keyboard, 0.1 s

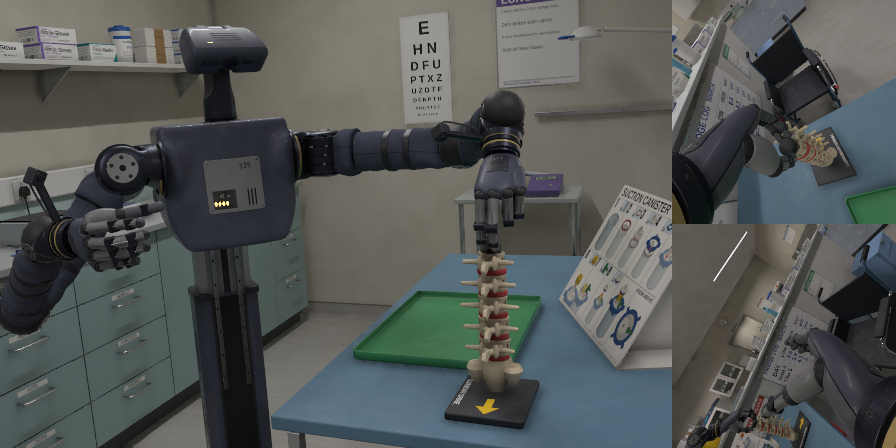R -276 138 960, 98 -17 1, 3 9 -100, 96, tips 15 -12 123, 21 106 124, 4 106 125, -13 107 122, -28 104 102. L 227 230 1062, 1 100 1, 32 -1 95, 23, tips 16 -27 124, 24 -66 125, 6 -66 125, -9 -41 58, -21 -40 52. Camera 492, -1 17 99, 100 7 0

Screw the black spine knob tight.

L> e9 x15 thumb 0 1 0 middle 0 -1 0
